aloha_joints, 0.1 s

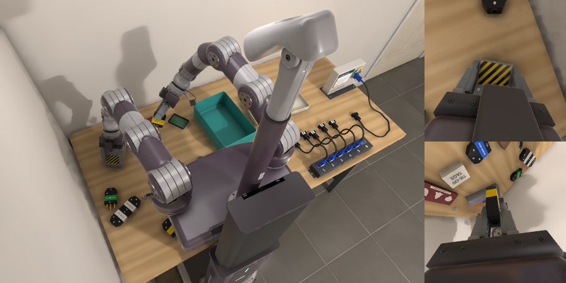R joints -15 52 9 87 -116 -54 84, 462 88 1008, -18 70 -69, -83 27 49, 23. L joints 9 84 -6 74 157 -54 -22, 442 318 832, -42 26 -87, 52 86 0, 64. Torso joints 809. Base. Camera -315 307 2044, 46 -30 -84, -45 -89 7
[0.150, 1.460, -0.099, 1.285, 2.740, -0.945, -0.384, 0.68, -0.266, 0.915, 0.154, 1.513, -2.029, -0.935, 1.458, 0.24, 0.809, 0.000, 0.000, 0.000]

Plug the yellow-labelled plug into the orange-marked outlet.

[0.150, 1.451, -0.096, 1.296, 2.732, -0.931, -0.382, 0.57, -0.265, 0.915, 0.154, 1.512, -2.029, -0.936, 1.458, 0.00, 0.809, 0.000, 0.000, 0.000]
